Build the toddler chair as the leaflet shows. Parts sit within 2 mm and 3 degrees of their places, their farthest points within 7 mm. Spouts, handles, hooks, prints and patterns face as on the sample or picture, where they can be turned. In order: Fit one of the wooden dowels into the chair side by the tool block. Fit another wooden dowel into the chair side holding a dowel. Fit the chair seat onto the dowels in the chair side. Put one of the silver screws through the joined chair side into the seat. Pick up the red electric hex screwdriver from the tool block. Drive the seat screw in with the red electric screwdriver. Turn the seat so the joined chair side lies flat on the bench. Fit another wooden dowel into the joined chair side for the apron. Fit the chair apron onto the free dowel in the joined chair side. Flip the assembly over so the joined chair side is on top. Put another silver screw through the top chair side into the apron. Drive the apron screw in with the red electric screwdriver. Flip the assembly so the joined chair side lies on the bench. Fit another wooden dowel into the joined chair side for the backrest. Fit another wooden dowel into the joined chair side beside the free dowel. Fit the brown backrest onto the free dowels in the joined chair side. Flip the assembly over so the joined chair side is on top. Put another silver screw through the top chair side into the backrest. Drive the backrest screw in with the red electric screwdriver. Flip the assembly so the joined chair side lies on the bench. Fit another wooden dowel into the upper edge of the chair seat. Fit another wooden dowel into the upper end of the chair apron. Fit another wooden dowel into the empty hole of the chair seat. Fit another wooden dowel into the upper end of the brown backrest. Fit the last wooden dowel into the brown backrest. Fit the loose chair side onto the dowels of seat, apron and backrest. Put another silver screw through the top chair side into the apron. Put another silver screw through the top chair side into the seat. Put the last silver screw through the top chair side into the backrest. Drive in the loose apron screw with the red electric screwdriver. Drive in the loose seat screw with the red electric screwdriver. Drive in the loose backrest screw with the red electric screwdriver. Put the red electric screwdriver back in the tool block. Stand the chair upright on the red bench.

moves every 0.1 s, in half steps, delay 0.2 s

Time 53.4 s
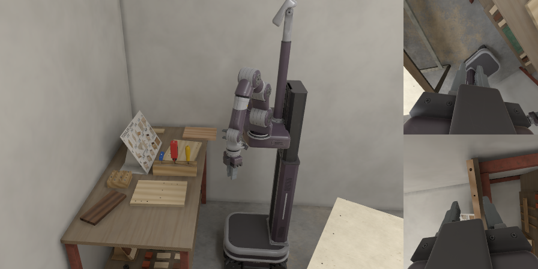C527 R539783805411503546503600501050e593712784 L537728578499600500448500586022e554608603

hold
hold
hold
R500500500
hold
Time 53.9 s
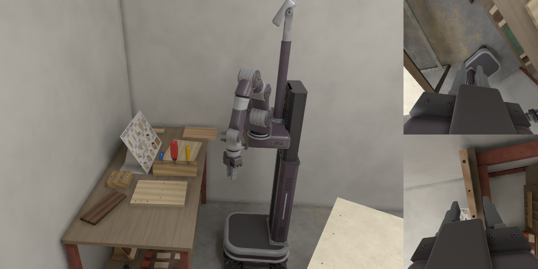C527 R537786804409500542500600500050e591718782 L537728577499600500448500586022e554608603

R500500500
R499502502
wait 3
R493498503
R485496504
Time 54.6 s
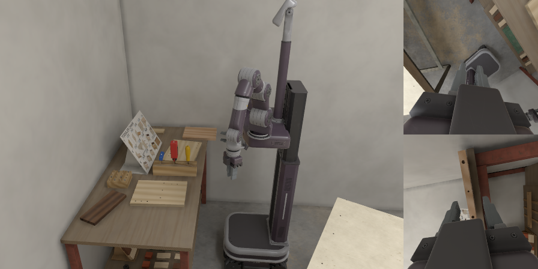C527 R537786804409500542500600500050e590718782 L537728577499600500448500586022e554608603

R473494508
R462496513
R453496519
R447496522
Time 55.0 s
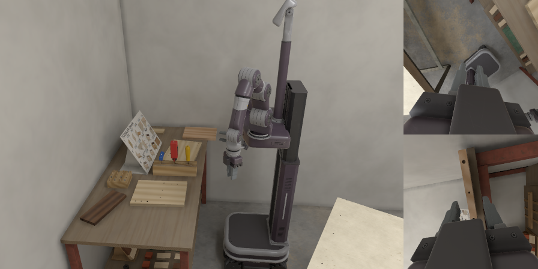C527 R533786805409500542500600500050e587718783 L537728577499600500448500586022e554608603

R446496524
R450498522
R460498517
R472498513
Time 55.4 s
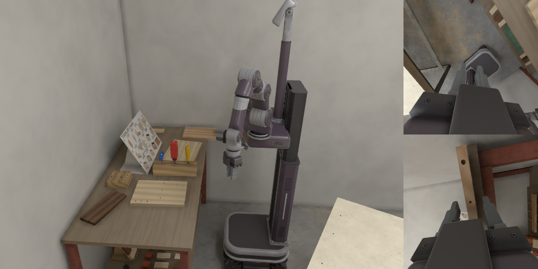C527 R522785810409500542500600500050e576717783 L537728577499600500448500586022e554608603

R483498508
R489500505
hold
hold
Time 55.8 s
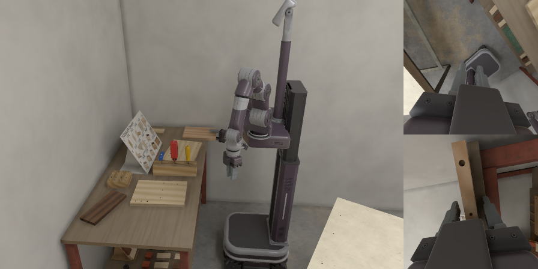C527 R515785813409500542500600500050e570717783 L536728577499600500448500586022e554608603

hold
hold
hold
R503496499
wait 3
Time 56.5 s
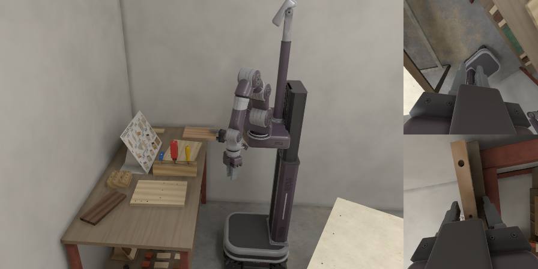C527 R515785813409500542500600500050e570717783 L537728577499600500448500586022e554608603

R500500500500500500460
R500500500500500500460
R501498498500500500461
hold
R500496500500500500500
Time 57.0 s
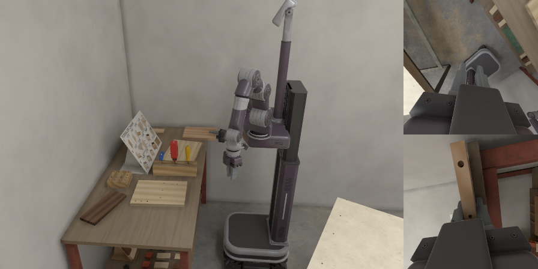C527 R515785813409500542500600500022e570717783 L537728577499600500448500586022e554608603

hold
hold
hold
hold
Re502502489
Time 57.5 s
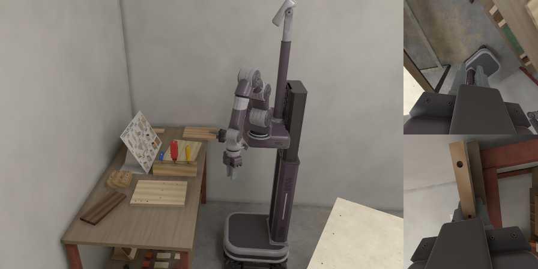C527 R515785813409500542500600500022e570717783 L537728577499600500448500586022e554608603

hold
hold
R501492498
R501484498
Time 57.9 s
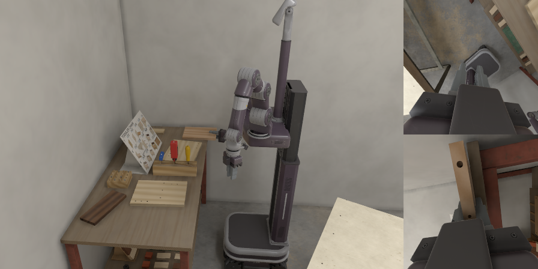C527 R515785813409500542500600500022e570717782 L536728577499600500448500586022e554608602

R500472500
R502456501
R502432501
R500416500
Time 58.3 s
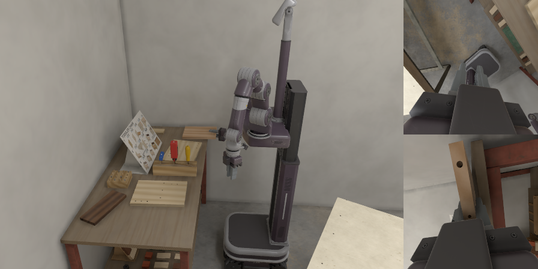C527 R515782813409503542503600499022e570713784 L536728578499600500448500586022e554608602

R498400499
R497390501
R496382502
R496380502502500504500
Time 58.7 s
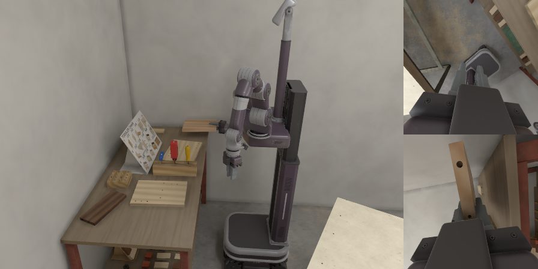C527 R515767813409503542503600499022e568696789 L536728578499600500448500586022e554608602

R492382502504500501500
R483384503504498498500
R474386507504498493500
R467388507508500488500e492382444 Le502500501
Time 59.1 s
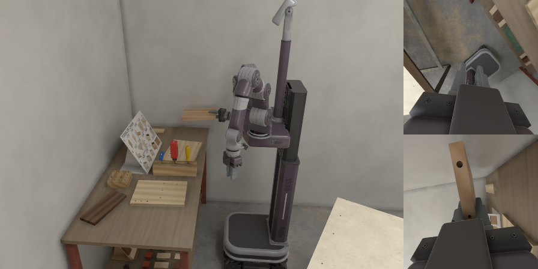C527 R514740813410507542507600500022e567671790 L536728578499600500448500586022e554608602

R462390506508498484500
R462394503509498482500
R459410504512498482500
R454434501517496478500
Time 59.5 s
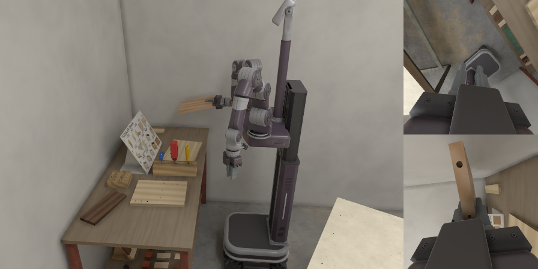C527 R506718815412521542524597503022e564642780 L536728577499600500448500586022e554608603

R452460497519492472500
R452482490520490470500
R458496480523488469500
R465500470524486468500
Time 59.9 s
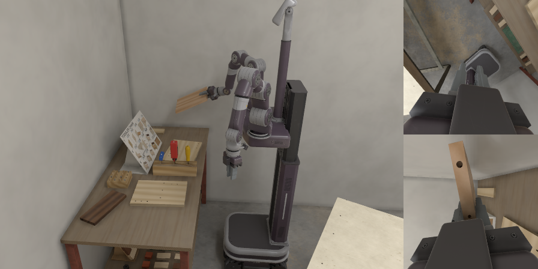C527 R497707815417535543544589514022e562624768 L536728577499600500448500586022e554608603

R472500460524482468500
R477500451523478469500
R483500446522476471500
R485498442522474474500
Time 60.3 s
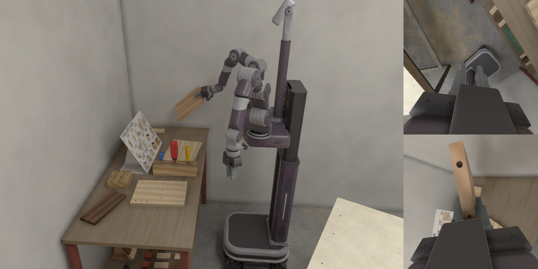C527 R489709807427553542567565536022e558619760 L536728577499600500448500586022e554608603

R483496438519472474500
R478496435518468473500
R470496430515468474500e494496470
R462496424509468475500e489500469
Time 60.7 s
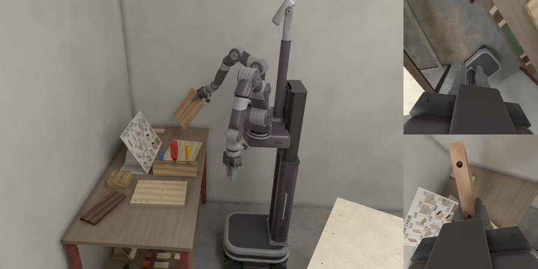C527 R485710794434565536571540558022e557616753 L536728577499600500448500586022e554608603

R454492417503468478500e483500475
R450492409497468479500e482508473 Le498500499
R450494402496470481500e474512473
R455496398496472481500e464510471
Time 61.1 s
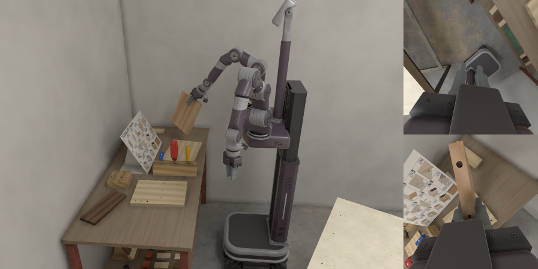C527 R476710777442578523561522576022e554614746 L536728577499600500448500586022e554608603

R460498401499472480500e459508475
R467502409503468481500e456510473 Le499498497
R474508420507466483500
R481512435510468485500
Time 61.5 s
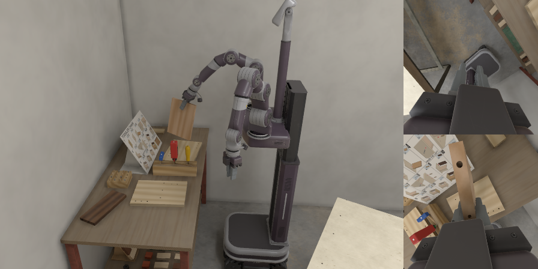C527 R466710755455589510546513588022e547616741 L536728577499600500448500586022e554608603

R486518452511472488500
R491526467508478491500
R497532483505486496500
R502532494503494499500
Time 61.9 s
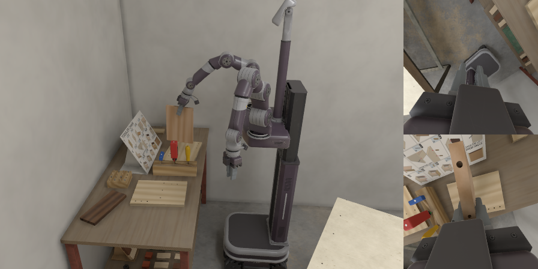C527 R461715742465593507525502597022e538620735 L536729577499600500448500586022e554608603

R504522501
R503510502
R503502502
hold
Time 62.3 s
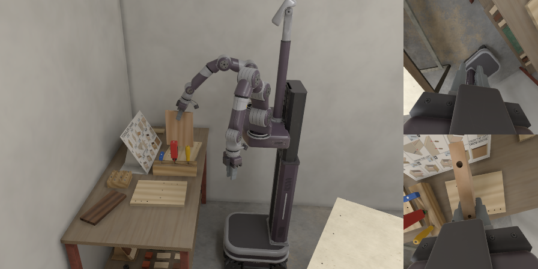C527 R461722740466594508521500598022e535624734 L536729577499600500448500586022e554608603

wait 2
R503494499500500500500
hold
R502498501
R503502502
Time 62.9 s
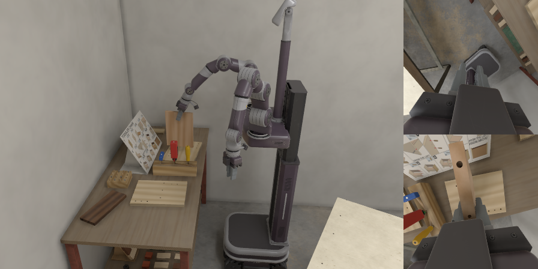C527 R461722740466594508521500598022e534624734 L536729577499600500448500586022e554608602

R503506502
R502510501
R502508501
R503504502
